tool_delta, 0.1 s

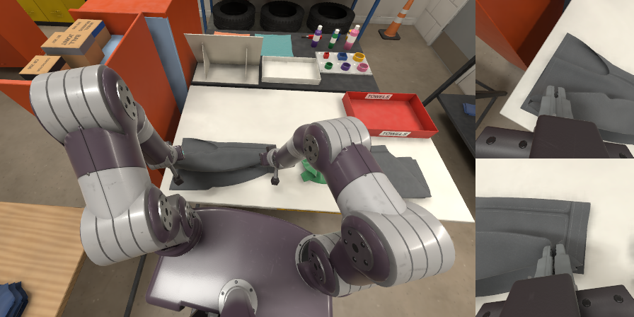R 126 720 421, -10 85 52, 98 0 20, 7. L -244 629 374, -15 85 51, 96 0 29, 4. Base. Head 12 60. Camera 810, 0 87 50, 100 0 0

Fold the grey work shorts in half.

R487497506499510501501 L469492514502503498498 E499500
